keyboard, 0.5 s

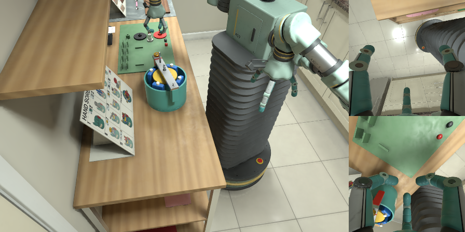R -107 702 1231, 1 100 -1, 98 0 22, 41, tips 0 -28 133, 24 15 132, -24 14 133. L 308 592 619, 0 100 0, -47 0 88, 142, tips 0 82 147, 71 -41 147, -71 -41 147. Base. Camera 1780, -2 75 66, 100 3 0

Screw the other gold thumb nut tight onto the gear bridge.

R> a1 f25 w115 e7
